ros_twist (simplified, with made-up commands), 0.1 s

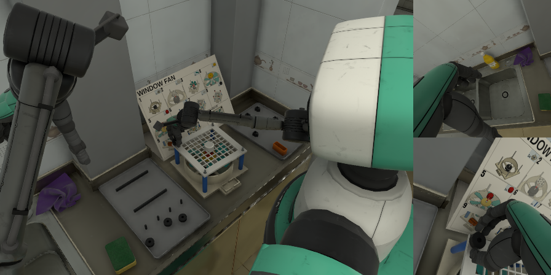R 567 -324 912, 1 1 -100, 83 -56 0, 29, tips 15 24 124, 23 67 125, 7 68 125, -10 41 57, -22 41 52. L 423 172 1387, 0 0 -100, -100 0 0, 96, tips 15 12 123, 21 -106 124, 4 -106 125, -13 -107 122, -28 -104 102. Base. Camera 59 357 1719, 35 -64 -69, -87 -49 1

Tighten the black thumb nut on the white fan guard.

right_twist: {linear: {x: -0.002, y: 0.003, z: -0.003}, angular: {x: -0.01, y: -0.03, z: 1.96}}
right_gripper: {position: 0.030}
right_thumb: {thumb_x: 0.000, thumb_y: 0.000, thumb_z: 0.000}
right_index: {index_x: 0.000, index_y: 0.000, index_z: 0.000}
right_middle: {middle_x: 0.000, middle_y: 0.000, middle_z: 0.000}
right_ring: {ring_x: 0.000, ring_y: -0.005, ring_z: 0.025}
right_little: {little_x: 0.005, little_y: -0.006, little_z: 0.016}
left_twist: {linear: {x: 0.000, y: 0.000, z: 0.000}, angular: {x: 0.00, y: 0.00, z: 0.00}}
left_gripper: {position: 0.096}
left_thumb: {thumb_x: 0.000, thumb_y: 0.000, thumb_z: 0.000}
left_index: {index_x: 0.000, index_y: 0.000, index_z: 0.000}
left_middle: {middle_x: 0.000, middle_y: 0.000, middle_z: 0.000}
left_ring: {ring_x: 0.000, ring_y: 0.000, ring_z: 0.000}
left_little: {little_x: 0.000, little_y: 0.000, little_z: 0.000}
cmd_vel: {linear: {x: 0.000, y: 0.000}, angular: {z: 0.00}}
